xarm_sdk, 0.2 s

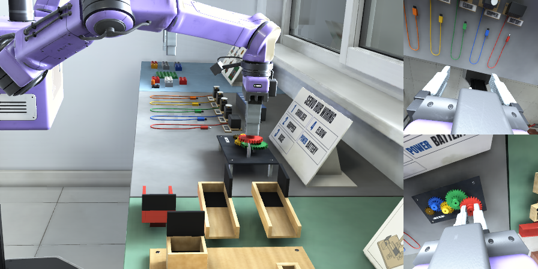R 588 -306 109, 0 0 -100, -16 -99 0, 17. L 450 206 217, 0 0 -100, 0 -100 0, 94. Base. Camera 283 -1364 419, 17 94 -29, 99 -16 4
right.set_servo_cartesian([587.6, -306.3, 108.6, 179.8, 0.2, -9.5])
right.set_gripper_position(150)
left.set_servo_cartesian([450.1, 206.0, 217.4, -180.0, -0.1, 0.0])
left.set_gripper_position(850)
base.move(0.0, 0.0, 0.0)

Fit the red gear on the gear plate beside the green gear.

right.set_servo_cartesian([586.5, -305.6, 103.5, 179.8, 0.2, -9.5])
right.set_gripper_position(8)
left.set_servo_cartesian([450.0, 206.1, 217.4, -180.0, -0.1, 0.0])
